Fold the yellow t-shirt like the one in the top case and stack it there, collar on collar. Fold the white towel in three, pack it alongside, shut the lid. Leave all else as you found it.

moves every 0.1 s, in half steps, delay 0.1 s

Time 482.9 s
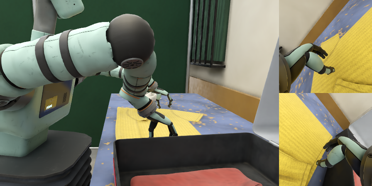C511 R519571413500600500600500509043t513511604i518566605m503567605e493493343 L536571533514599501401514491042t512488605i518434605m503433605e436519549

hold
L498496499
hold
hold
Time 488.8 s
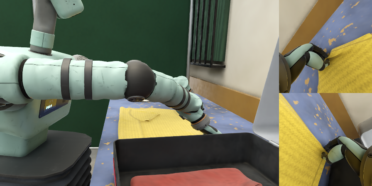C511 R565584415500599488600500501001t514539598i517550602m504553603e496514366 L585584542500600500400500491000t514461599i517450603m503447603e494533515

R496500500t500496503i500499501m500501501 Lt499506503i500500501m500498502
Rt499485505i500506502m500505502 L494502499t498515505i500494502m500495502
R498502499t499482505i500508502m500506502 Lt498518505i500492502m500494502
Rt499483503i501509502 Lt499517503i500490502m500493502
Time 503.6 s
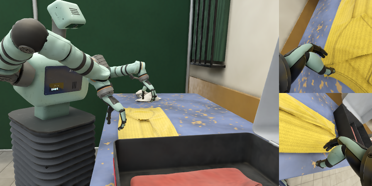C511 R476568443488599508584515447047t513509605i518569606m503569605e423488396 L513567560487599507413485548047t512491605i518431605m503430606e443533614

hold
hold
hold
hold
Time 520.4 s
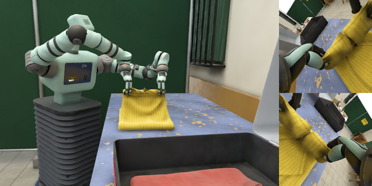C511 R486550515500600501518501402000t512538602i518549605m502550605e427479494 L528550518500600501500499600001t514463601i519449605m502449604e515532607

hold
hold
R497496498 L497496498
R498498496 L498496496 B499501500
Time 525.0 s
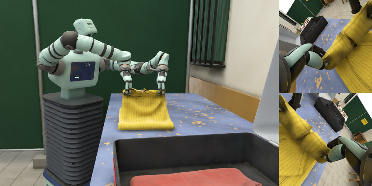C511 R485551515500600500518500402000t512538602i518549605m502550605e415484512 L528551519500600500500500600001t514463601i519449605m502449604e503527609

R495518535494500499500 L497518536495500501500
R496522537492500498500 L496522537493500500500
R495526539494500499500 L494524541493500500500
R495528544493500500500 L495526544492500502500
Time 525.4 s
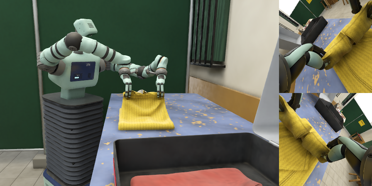C511 R485556523501600495517495402000t512538602i518549605m502550605e419486516 L527556526500600495500505600001t514463601i519449605m502449604e507535620

R493530545491500499500 L495530546490500501500
R494530548490500496500 L494532548491502499500
R494532548490500496500t506529481 L494532548493502500500
R492532547491500499500e529528534 L494532548492500502500
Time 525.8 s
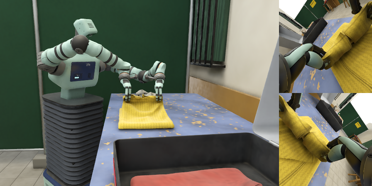C511 R484563533502599488517488402000t512538602i518549605m502550605e425489524 L526563536501599488500512599001t514463601i519449605m502449605e508543634

R493532545491500499500 L492532547490500501500
R495530544492500498500 L495530544490500501500
R493530542492500498500 L494528541493500500500
R493526538492500498500 L493526538493500500500
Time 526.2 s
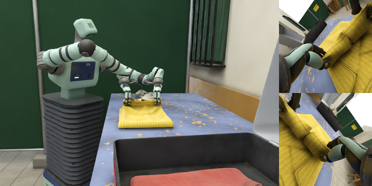C511 R483571542503598481517481403000t512538602i518549605m502550605e431494532 L526571546500598481500519598001t514463601i519449605m502449605e506551646

R494524534494500499500 L494524534493500500500
R494520529496500500500 L496520530495502501500
R494518525496500500500 L496518526497502501500
R495510516m502487493 L496510514497500501500
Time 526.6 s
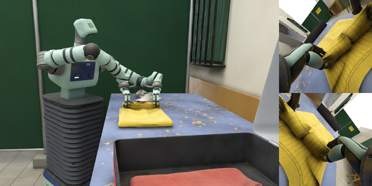C511 R483577550504597476517476404000t512538602i518549605m502550605e434498539 L525577554500597476500524597001t514463601i519449605m502449605e503555655

R497502505498500499500 L497502505
hold
hold
R498496503504500500500 L496496502505500499500
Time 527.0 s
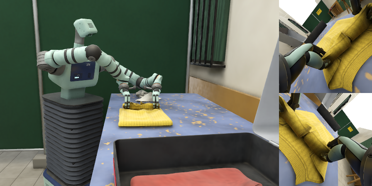C511 R483578551504597475517475405000t512538602i518550605m502550605e434499540 L525578555499597475500525597001t514463601i519449605m502449605e503556655

R497496505511500502500t505525486i499478490m502489495 L497496505510500499500t503475486i497522490m502511495
R497496505512500503500t503508496i499490496m502496498 L497496505512500500500t502483491i498517493m502508496
R498498503511500502500t501494502i500499500m501500500 L498496503512500500500t500499499i498506498m501502499
R497498505512500500500t501484503i500507500m501507500 L497496505512500500500t498514502i498495500m500495500
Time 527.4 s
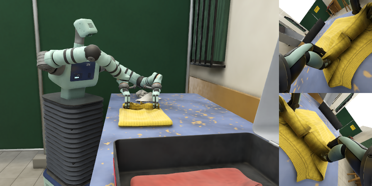C511 R483578552503598482517482403001t512536602i517550605m503550605e434499537 L525578556500598482500518598002t514464602i520449605m504448605e504553654

R495496504512500500500t501489502i501503500m501502500 L497496505512500500500t498511503i498497501m499498501
R495496504511500502500t501487501i500508500m501506500 L495496504513500498500t499516502i499491501m499492501
R498498503512500503500t500497500i500502500m500501500 L495498504513500498500t500507501i500496500m500497500
R498498503512500503500t500495500i500506500m500506500 L498496503512500500500t500508500i500493500m500493500
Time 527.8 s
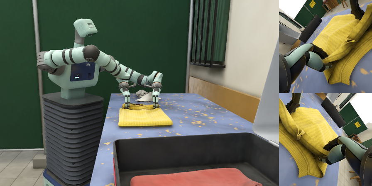C511 R482578553502600491517491402021t513522605i518556605m504555605e433500534 L525578557500600491500509600023t512479604i517443606m503443605e506550653

R498498508513500501500t500499500i500501500m500502500 L497496505512500500500t500501500i500499500m500499500
R495498516520500503500t500494500i500506500m500507500 L495498516519500500500t500505500i500495500m500494500
R494500525526500504500t500499500i500501500m500502500 L495500527526500500500t500501500i500498500m500498500
R494500529518500502500t500494500i500506500m500506500 L498498529519500500500t500507500i500493500m500493500
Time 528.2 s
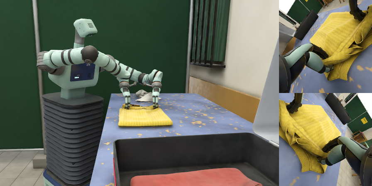C511 R482578556499600504517504402030t513518605i518560605m504561605e431502529 L524579560500600504500496600032t512483604i518438605m503438605e508545651

R494498529t500498500i500502500m500501500e504514505 L498496529t500502500i500498500m500498500
R493496531t500493500i500507500m500506500 L496496530t500505500i500495500m500495500
R493498531t500498500i500501500m500501500 L496498530t500502500i500499500m500499500
R494498529t500495500i500505500m500505500 L497496528t501503500i500497500m500497500
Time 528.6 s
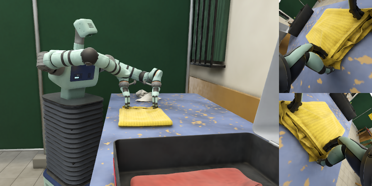C511 R481579563499600509517509402040t513513605i518566606m504565605e433503532 L524579567500600509500491600042t512488605i518433606m503433605e508544657

R495498527t500498500i500501500m500502500 L497496528
R495496527t500497500i500503500m500503500 L497496528t500502500i500498500m500498500
R493494526 L495496527498500499500t500502500i500498500m500498500
R494486510496500500500t500498500i500502500m500502500 L498486515493500500500
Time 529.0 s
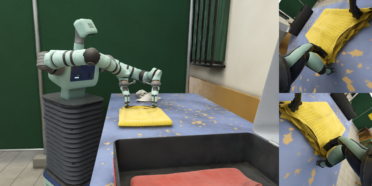C511 R480579570499600509517509402045t513510605i518568606m504568605e434503536 L524579573500600509500491600046t513490605i518431606m503431605e507543663

R496478495491500499500t500498500i500502500m500502500 L500478500486500501500t500502500
R496474488489500498500 L501474494484500500500i500499500
R496476488489500498500 L500476496484500500500
R497484493 L499484497488500500500
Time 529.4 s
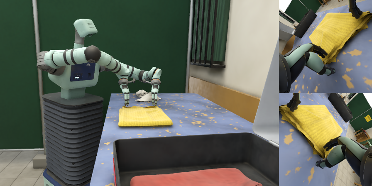C511 R480575569500600503517503402049t513509605i518570606m504570605e434499538 L524575574500600499500501600049t513492605i518430606m503430605e506544667

R497494498
hold
hold
hold
R496498495498500499500t500499500i500501500m500501500 L497496493t500501500i500499500m500499500
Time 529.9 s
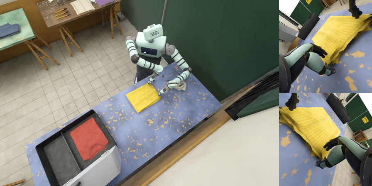C566 R544836437501600501421501439049t513508605i518570606m504570605e496760464 L570836400496600498588505547049t513492605i518429606m503430605e644806460

R487500498498500504500t500498500i500502500m500502500 L488498495t500502500i500498500m500498500
R484502496498500504500 L485500490499500503500
R484504496496500505500t500497500i500503500m500503500 L482504490t500502500i500498500m500497500
R484508496496500505500i500502500m500502500 L482508490497500502500t500502500
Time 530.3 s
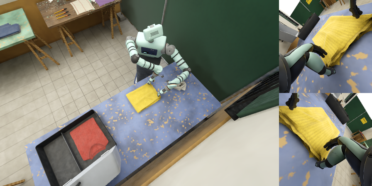C566 R542837436498600499421498439053t512507605i518572606m504572605e496760463 L567836398495600498588506547053t513493605i518428606m503428605e641807458

R485512495496500505500t500497500i500502500m500502500 L485510490497500502500t500503500i500498500m500497500
R489516497496500505500 L487514494498500504500t500502500
R491516501496500505500i500502500m500502500 L489516497t500502500i500498500
R497514502496500505500 L493514500
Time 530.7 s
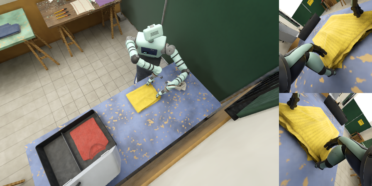C566 R539840434494600496421493439058t512504605i518574606m504574605e497762463 L564840395492600496588508546057t513496605i518426606m503425605e638811458

R498512504 L497512499498500501500
R497506502498500501500
hold
R499496503 L498496504
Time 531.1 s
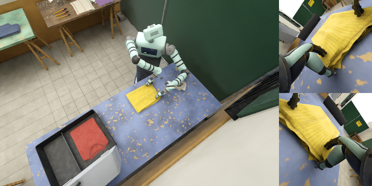C566 R538843434492600494421491439059t512504605i518575606m504575605e498763463 L564843395492600496588509546059t513497605i518425606m503425605e638812458

hold
hold
hold
R498498501 L499498503
R498500501 L499500503
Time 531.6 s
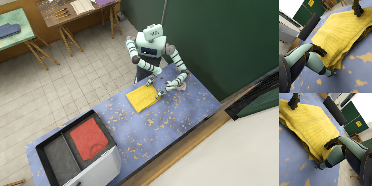C566 R538843434492600494421491439059t512504605i518575606m504576605e498763463 L564843395492600496588509546059t513497605i518425606m503425605e638812458

R499502503 L498502501
R499502503 L497504502
R498502501 L498504504
R497502502 L499504503
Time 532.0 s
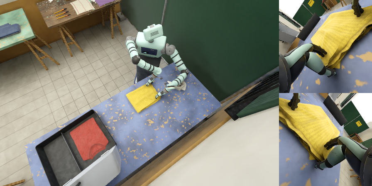C566 R538844434492600494421491439059t512504605i518576606m504576605e498764463 L563844395492600496588509546059t513497605i518425606m503425605e638813459

R497504502 L498502501
R498504501 L498502501
R498504501 L498502501m501499500
R498504501 L498502501500500500500
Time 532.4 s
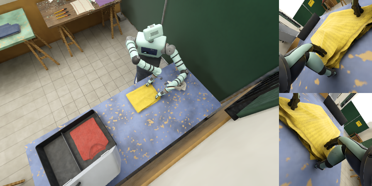C566 R538845434492600494421490439059t512504605i518576606m504576605e498765463 L563845395492600495588510546059t513497605i518425606m503425605e637813459

R498504501
L498502501
Rt501499500
L498504501
R497504502 Lm500500501
Rt501509500i500494500m500496500 Lt501489500i500506500m500504500
Rt501524497i499485499m500492499 Lt501475497i499515499m500509499
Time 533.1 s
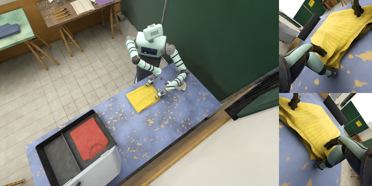C566 R538845434493600494421490439059t513504605i518576606m504576605e498765463 L563845395491600495588510546059t512497605i518425606m503425605e637814459

Rt503538492i499475497m500486498 Lt503461491i499525496m500514498
R498504501t500495500i500501500m500499501 Lt500506500i500498500m500500501
Rt499481502i500507500m500505502 Lt499520502i501490500
Rt498477502i500511500m500508501 Li501486501m500491502
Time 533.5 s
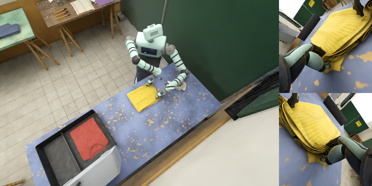C566 R538845434492599494421490439032t514522604i517566605m503567604e498765463 L563845395491599495588510546031t514478603i517436605m503433604e637814459

Rt499487500i500509500m500507501 Li501489500m500493501
Rt499489500 Lt500508500
Rt500494500m500504501 Lt500504500m500496501
Rt500495500 L498504501i500498500
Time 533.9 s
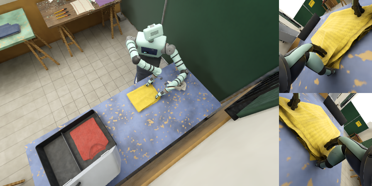C566 R538845434492600494421490439056t512506605i518575605m503574605e498765463 L563845395491599495588510546055t513493604i518424605m503426605e637814459

Li500499500
Rt500503500i500496500m500496500 Lt500498500i500504500m500504500
Rt500504500i500495500 Lt500497500i500505500m500505500
R497502502i500495500m500496500 Li500505500
Rt501510500i500494500 Lt500495500i500503500m500501500
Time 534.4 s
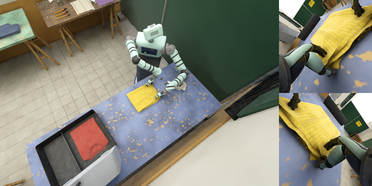C566 R538845434492600494421490439053t513507605i518573605m503572605e498765463 L563845395491599495588510546054t513494604i518427605m503428605e637814459

Rt501523497i500485499m500492499 Lt501482499i499511500m500505500
Rt502532492i500478497m500488498 Lt502469494i499520498m500511499
R499504503t501523494m500488499 Lt503467490i499524496m500514498
Rt500507498i500489498m500492500 Lt499513501i500496500m500499501
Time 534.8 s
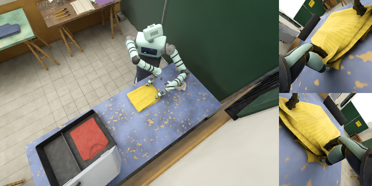C566 R538845434492599494421490439012t514535599i518558604m504561603e498765463 L563845395491599495588510546014t514466600i517442604m503437604e637814459

Rt499496503i500495500m500495501 Lt498526504i501487501m500493501
Rt499493503i500497500m500497501 Lt498531504i501484501m500490502
Rt499494502i500498500 Lt500513501i501488501m501492502
R499504503t500496501 L498506501t500507500i501491500
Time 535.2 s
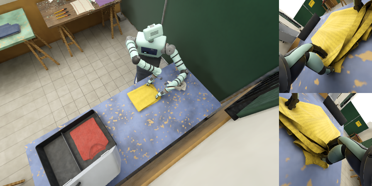C566 R538845434492599494421490439015t513529602i518556604m504557604e498765463 L563845395491599495588510546047t512490604i518429605m503431605e637814459

Rt500496501i500499500 Lt500505500m500494501
Rm500499501 Li500497500
Rt500496501i500500501m500500501 Lt500499500i500504500m500501500
Rt500493501i500504501m500504501 L498504501t500498500m500503500
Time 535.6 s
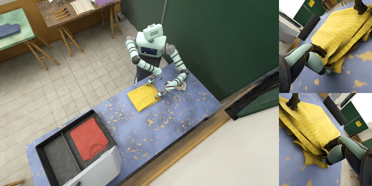C566 R538845434492599494421490439019t513525603i518557605m504558605e498765463 L563845395491599495588510546049t512490604i518426605m504431605e637814459

Rt500488501i500508501m500507501 Li500505500
Rt500489501i500509501m500508501 Li500505500
Rt500491500i500509500m500508500 L501506502t501494500
Rt500494500i500509500m500508501 Lt502478496i499514499m500507499
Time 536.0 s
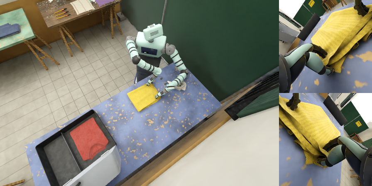C566 R538845434492599494421490439036t513514604i518562605m504563604e498765463 L563845395491599495588510546044t512488604i518429605m504432605e637814459

Rt500495500i500508500m500507501 Lt503466490i499523496m500512498
Ri500507500 Li499522496m500512498
Rt500504500i500499500m500501501 L501504502t501486496m500510499
Rt501516498i500489499m500496500 L501504502t500501502i500506499m500505500
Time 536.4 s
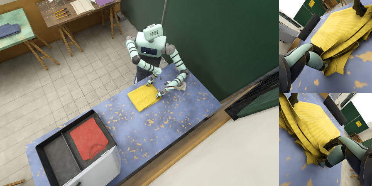C566 R538845434492600494421490439040t513514604i518567605m504566604e498765463 L563845395491599495588510546003t514461598i517445603m504444603e637814459

Rt502529492i499480496m500491498 Lt499505503i500503500m500503501
Rt503533488i499476494m500489498 L501506502t499506503i500502500
Rt503525489i500479494m500489498 Lt499505502i500501500
Rt501509497i500488497m500494500 Lt499508502i501498501m500498501
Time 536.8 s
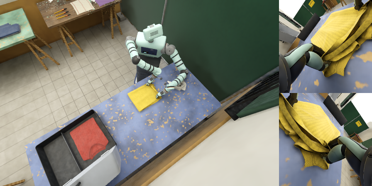C566 R538845434492600494421490439002t515539599i517553603m504555602e498765463 L563845395491599495588510546009t513467602i517446604m504445604e637814459

Rt500502500i500492499m500497501 Lt499513503i501495502m500495502
Rt499499502i500495500m500499501 Lt500513502i500494501m500495501
R498506501t499497502i500496500m500499501 L501504502i500494501m500495501
R498506501t499496502i500497500 Li500494501m500495501
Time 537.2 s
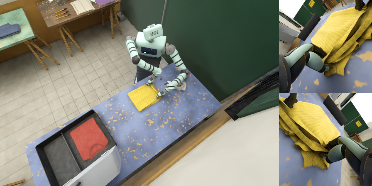C566 R538845434492599494421490439005t514535602i518552604m504554604e498765463 L563845395491599495588510546024t513480604i517443604m504442604e637814459

Rt499496501i500498500 Lt500503500i501494501m500495502
R499504503t499497501i500499500m500500501 Li501494501
Rt500497501i500500501 L498506501t500500501i500497501m500497502
Rt500495501i500502500m500502501 Lt501485497i500508499m500503500
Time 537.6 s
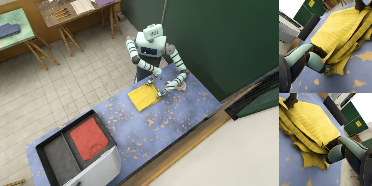C566 R538845434492599494421490439010t513531603i518552605m504554604e498765463 L563845395491599495588510546028t513481604i518441605m504440604e637814459

Rt500492502i500505501m500503501 Lt503471490i499517495m500508498
Rt500491501m500503501 Lt504465483i499523491m500512496
Ri500505501m500504501 L501504502t502480491i500516494m500508498
Rt500497500i500506501 Lt501492497i501510497m500503500
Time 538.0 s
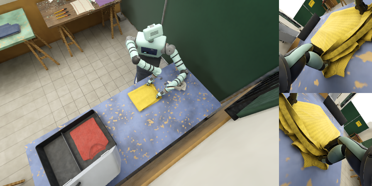C566 R538845434492600494421490439019t513522604i517554605m504555604e498765463 L563845395491599495588510546002t514463600i516449603m504447603e637814459

Ri500507501m500504501 L503504501t500498500i501506499m500501501
L500506500t500501501i500504500m500501501
Rt500502500i500502501m500502501 Lt499501501m500501501
Rt501515496i500492498m500497499 Lt499505502i500501500m500499501
Rt503528490i500483495m500492498 L501506502t499508502i500498501m500498501
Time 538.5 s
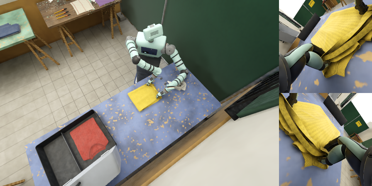C566 R538845434492600494421490439021t513523604i517555605m504557604e498765463 L563845395491599495588510546005t514466602i518449604m504448604e637814459

R498504501t504533483i499478490m500489496 Lt499509502i500497501
Rt503525486i499480491m500490497 Lt500504501i500496501m500497501
Rt502524485m500491497 L501504502t501488497i500504499m500501500
Rt502525485 Lt503474489i499514495m500506498
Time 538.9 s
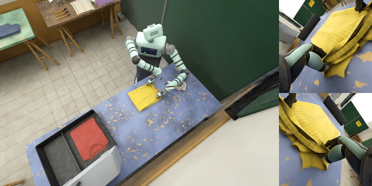C566 R538845434492600494421490439002t515536601i520550604m504551603e498765463 L563845395491599495588510546013t513473604i517448604m504447604e637814459

Rt502523487 Lt505466481i499521490m500511496
Rt503525485i498478490m501490496 Li499520490
Rt503526484m501489496 Lt504473484
Ri498477489 Li498520491m500509497
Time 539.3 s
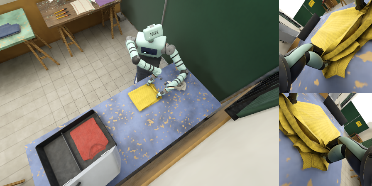C566 R538845434492600494421490439001t514536601i518550604m504551603e498765463 L563845395491599495588510546001t514464601i519451603m504449603e637814459

Rt503527484 L501506502t504473483m500510496
Lt504472483i497521490
Rt503528483m500489495 Lm501511496
Lt504472482i498522490
Ri498477488
Lt504471482
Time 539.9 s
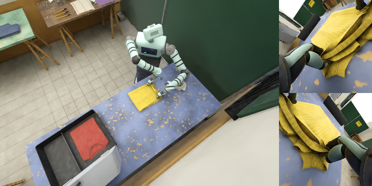C566 R538845434492600494421490439001t514536601i518550604m504550604e498765463 L563845395491599495588510546001t514464602i518451604m505450604e637814459

Li498522489m499511495
hold
hold
Lm501511495
hold
